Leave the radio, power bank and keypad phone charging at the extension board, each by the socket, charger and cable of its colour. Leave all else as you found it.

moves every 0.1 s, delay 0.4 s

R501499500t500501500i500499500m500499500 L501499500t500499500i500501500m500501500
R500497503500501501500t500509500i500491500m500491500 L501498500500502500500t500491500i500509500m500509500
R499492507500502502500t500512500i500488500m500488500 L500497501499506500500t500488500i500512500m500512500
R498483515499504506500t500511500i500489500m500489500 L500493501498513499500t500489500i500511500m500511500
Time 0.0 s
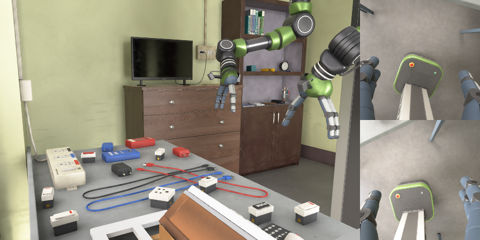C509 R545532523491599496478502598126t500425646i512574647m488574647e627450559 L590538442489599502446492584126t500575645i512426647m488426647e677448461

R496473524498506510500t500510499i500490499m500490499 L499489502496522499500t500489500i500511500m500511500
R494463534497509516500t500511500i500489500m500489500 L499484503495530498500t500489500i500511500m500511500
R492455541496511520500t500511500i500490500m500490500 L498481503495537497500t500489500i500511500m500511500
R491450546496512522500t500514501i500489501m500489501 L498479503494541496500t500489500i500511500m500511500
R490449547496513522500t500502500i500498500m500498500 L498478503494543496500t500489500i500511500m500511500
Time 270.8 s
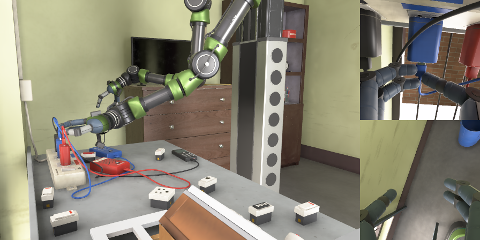C509 R400543627449586506556527578078t500452645i512547647m488547647e521505613 L408544456413513452549501413003t500511628i512487630m488493631e522492506

L503503500
L503506500t500476480i500524484m500523480
L503508500
L503510500
L503512500
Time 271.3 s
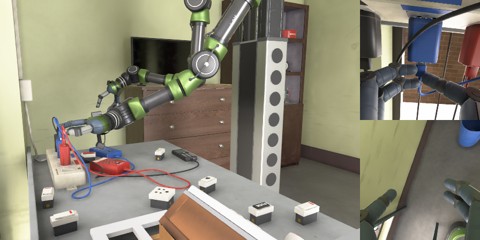C509 R400543627449586506556527578078t500452645i512547647m488547647e521505613 L409544456413512452549500413003t500511628i512488630m488493631e522492506

L503510500
L503510499
Lt500475476i500523484m500521483
hold
hold
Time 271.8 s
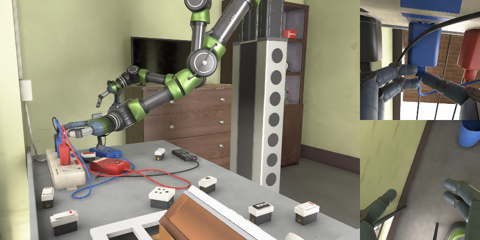C509 R400543627449586506556528578078t500452645i512547647m488547647e521505613 L409545456413511451549500413003t500511628i512488631m488493631e519490506

hold
L503506499
L503503499
L502500499
L502498500
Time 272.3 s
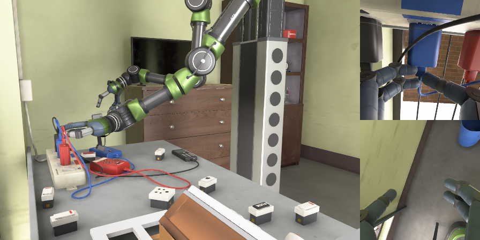C509 R400543628449586506556528578078t500452645i512547647m488547647e520505613 L409545456413511451549500413003t500511628i512488631m488493631e518490506

hold
L502498500
hold
hold
Lt500480484i500518489m500517488
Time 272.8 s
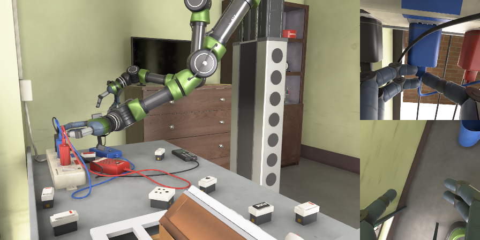C509 R400543627450586506556527578078t500452645i512547647m488547647e520505613 L409545456413512452549500413003t500511628i512488631m488493631e520491506

L501499499t500492495i500507497m500506496
Lt500501500i500499500m500499500
L502499499t500502500i500498500m500498500
L504499501t500504500i500496500m500496500
L508499503t500505500i500495500m500495500
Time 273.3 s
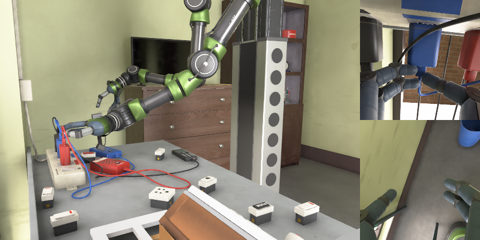C509 R400543627449586506556527578078t500452645i512547647m488547647e521505613 L409545457413512452549500413003t500511628i512488631m488493631e521492506

L517498509t500509501i500490500m500487500
L526496513t500507501i500490500
L529495515t500505501i500494500
L525495513i500500499
L516497508i500502500
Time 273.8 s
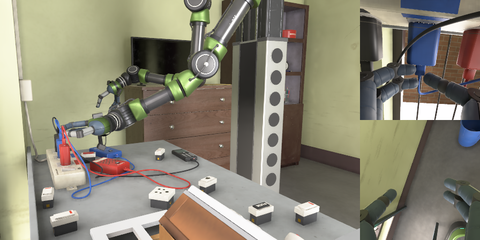C509 R400543627449586506556527578078t500452645i512547647m488547647e521505613 L410545457413512451549500413010t500515628i512485631m488490631e522492506

L508498504
hold
Li500501500
hold
hold
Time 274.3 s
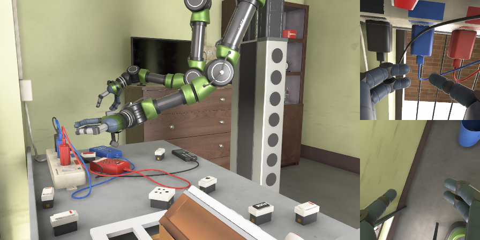C509 R400543627449586506556527578078t500452645i512547647m488547647e521505613 L419544462413512451549500413026t500522629i512477630m488479631e536499509

L507496500502500499500t500509501i500492500m500492500
L514492500504500497500t500515505i500486504m500486504
L528485499508499494500i500487505
L541479499512498491500
L555474499516497488500
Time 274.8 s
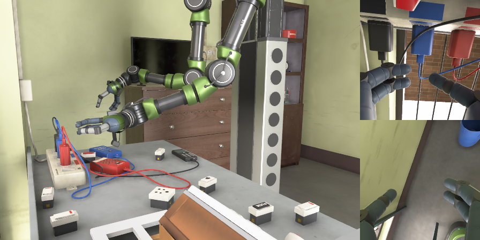C509 R400543627449586506556527578078t500452645i512547647m488547647e521505613 L420544462413512451549500413026t500522629i512479631m488479631e537499509

L564472500519496486500i500499500
L569474500521495484500
L572478500522494483500
L573484500521493482500
L574489500521491481500
